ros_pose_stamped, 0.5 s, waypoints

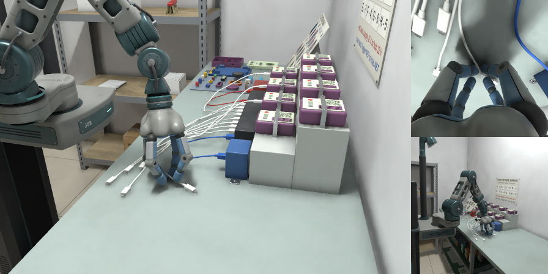R 448 -118 823, 17 -26 -95, 96 -16 21, 19, tips 0 -14 156, 17 0 159, 0 24 158, -25 0 158. Base. Camera 743 -795 1276, -26 86 -44, 96 28 -1
pose: {position: {x: 0.4478, y: -0.1179, z: 0.8232}, orientation: {x: 0.760, y: 0.631, z: -0.017, w: 0.154}}
gripper: {position: 0.0194}
thumb: {thumb_x: 0.0000, thumb_y: -0.0140, thumb_z: 0.1563}
index: {index_x: 0.0168, index_y: 0.0000, index_z: 0.1587}
middle: {middle_x: 0.0000, middle_y: 0.0244, middle_z: 0.1576}
ring: {ring_x: -0.0250, ring_y: 0.0000, ring_z: 0.1579}
base: {forward: 0.0000, left: 0.0000, turn_left: 0.000}

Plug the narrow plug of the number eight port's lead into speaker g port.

pose: {position: {x: 0.4479, y: -0.1180, z: 0.8230}, orientation: {x: 0.760, y: 0.631, z: -0.017, w: 0.154}}
gripper: {position: 0.0365}
thumb: {thumb_x: 0.0000, thumb_y: -0.0326, thumb_z: 0.1576}
index: {index_x: 0.0248, index_y: 0.0000, index_z: 0.1582}
middle: {middle_x: 0.0000, middle_y: 0.0250, middle_z: 0.1578}
ring: {ring_x: -0.0249, ring_y: 0.0000, ring_z: 0.1578}
